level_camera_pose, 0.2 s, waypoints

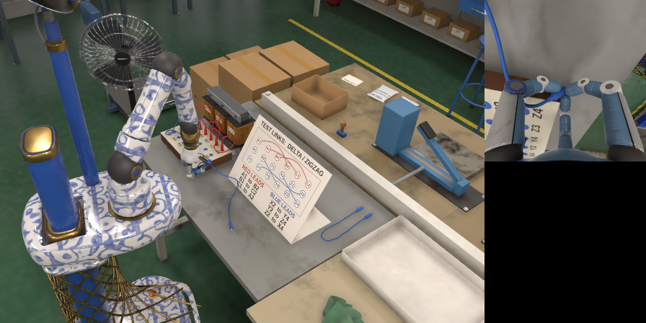R -185 1325 1456, 0 100 0, -95 1 -33, 11, tips 0 -16 134, 8 4 130, -13 7 132. Base. Camera 1359, 1 65 76, 100 -1 0
R454831614500600500405501467011t500500500i500500500m500500500 B500500500

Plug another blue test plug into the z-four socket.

R453831615501600501407502463000t500506497i499499499m504498498
